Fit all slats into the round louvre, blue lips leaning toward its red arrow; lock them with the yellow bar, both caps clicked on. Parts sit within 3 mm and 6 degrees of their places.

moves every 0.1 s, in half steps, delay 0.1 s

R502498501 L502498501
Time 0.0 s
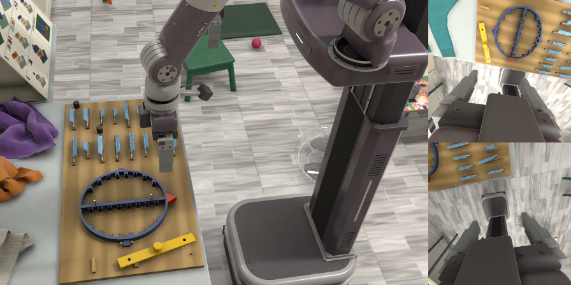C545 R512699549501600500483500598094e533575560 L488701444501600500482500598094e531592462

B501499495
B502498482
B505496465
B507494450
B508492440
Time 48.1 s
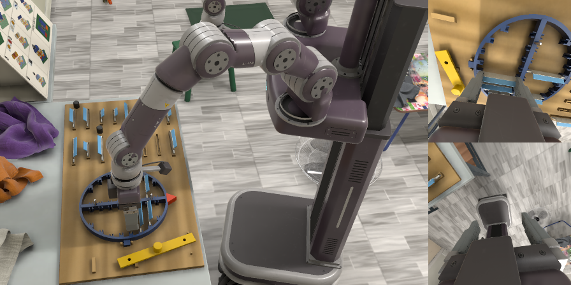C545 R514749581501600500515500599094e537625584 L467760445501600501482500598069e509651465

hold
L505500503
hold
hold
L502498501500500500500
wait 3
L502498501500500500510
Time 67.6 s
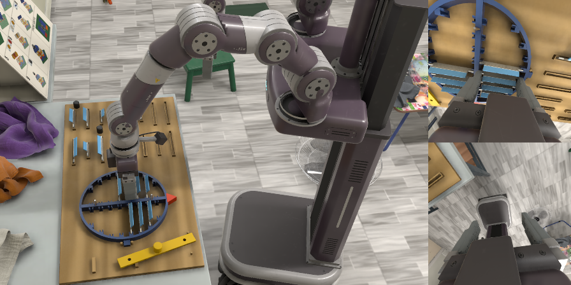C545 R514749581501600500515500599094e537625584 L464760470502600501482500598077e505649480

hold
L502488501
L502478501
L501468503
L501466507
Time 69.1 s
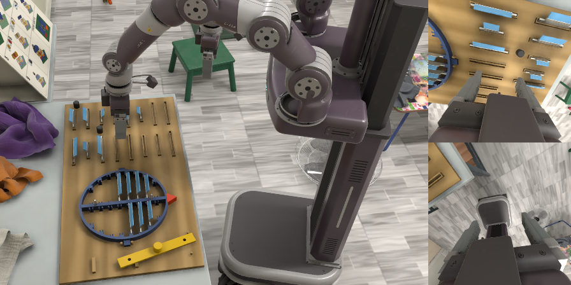C545 R514749581501600500515500599094e537625584 L451752522494600498482500598077e504648511

L478506596502500505500
L484512569
L492514539
L497514517
L500510504
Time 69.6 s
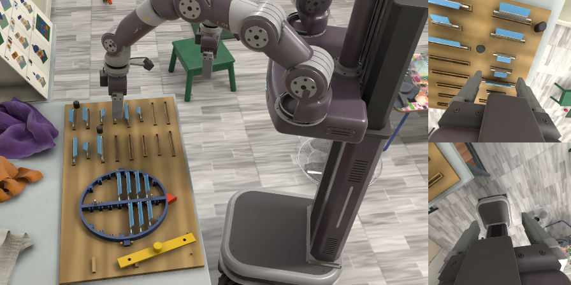C545 R514749581501600500515500599094e537625584 L447756538492600499482500598077e503655521

hold
hold
hold
hold
L501512498499500506462
L501522498496500511500
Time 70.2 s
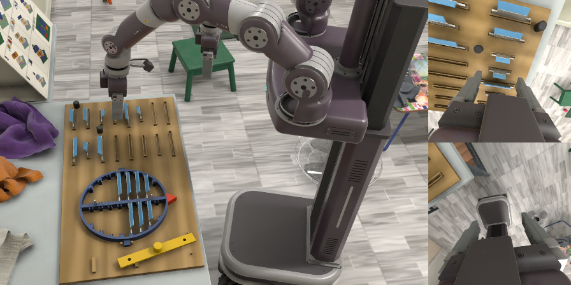C545 R514749581501600500515500599094e537625584 L447757538490600499482500598060e503656521

L500522500
L503518499
L503510499
hold
hold
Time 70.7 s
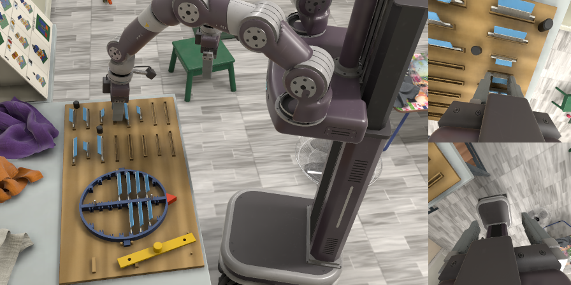C545 R514749581501600500515500599094e537625584 L447761538487599497482500598039e502658522

L502498501502502501486
hold
L501498498500500500500
hold
hold
L502498501500500500492
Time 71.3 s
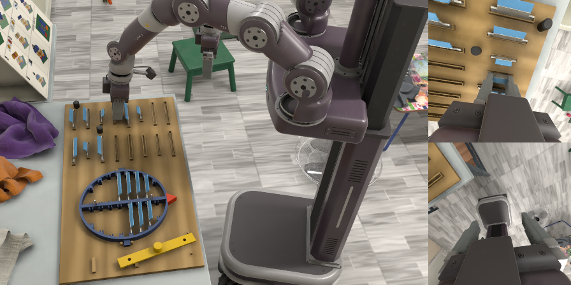C545 R514749581501600500515500599094e537625584 L447761538487599498483500598030e502658522

hold
hold
hold
hold
L503484499
L502468497
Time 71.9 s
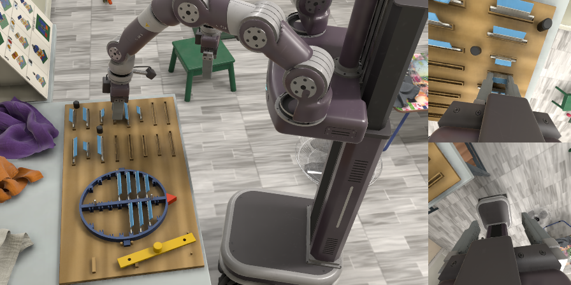C545 R514749581501600500515500599094e537625584 L447760538487599498483500598030e503657522

L506454490
L513448477
L530456448499500497500
L545472417500500496500
L554486397501500494500
